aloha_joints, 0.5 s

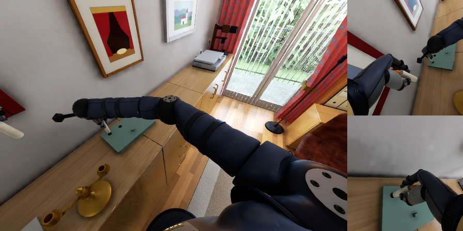R joints 83 -13 -91 51 48 -71 72, 657 154 111, 1 0 -100, 100 0 1, 12, tips 15 33 124, 24 60 126, 6 60 125, -10 41 57, -22 41 51. L joints 138 77 -107 119 92 -71 29, 494 309 371, 12 -3 -99, -96 25 -12, 12, tips 15 -32 124, 24 -59 126, 6 -59 125, -10 -43 56, -22 -42 51. Torso joints 789. Base. Camera 145 -31 588, 64 -28 -72, -39 -92 1
[2.404, 1.344, -1.873, 2.068, 1.607, -1.244, 0.512, 0.13, 0.015, -0.032, 0.124, 0.024, -0.059, 0.126, 0.006, -0.059, 0.125, -0.010, -0.043, 0.056, -0.022, -0.042, 0.051, 1.446, -0.223, -1.590, 0.899, 0.843, -1.244, 1.257, 0.13, 0.015, 0.033, 0.124, 0.024, 0.060, 0.126, 0.006, 0.060, 0.125, -0.010, 0.041, 0.057, -0.022, 0.041, 0.051, 0.789, 0.000, 0.000, 0.000]

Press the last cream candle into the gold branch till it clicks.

[2.405, 1.345, -1.873, 2.069, 1.608, -1.246, 0.511, 0.00, 0.016, -0.042, 0.121, 0.023, -0.053, 0.124, 0.006, -0.054, 0.123, -0.011, -0.043, 0.055, -0.022, -0.042, 0.051, 1.550, 0.117, -1.523, 1.386, 0.939, -1.318, 1.152, 0.00, 0.016, 0.044, 0.121, 0.022, 0.054, 0.124, 0.006, 0.056, 0.123, -0.010, 0.043, 0.056, -0.021, 0.042, 0.051, 0.788, 0.000, 0.000, 0.000]
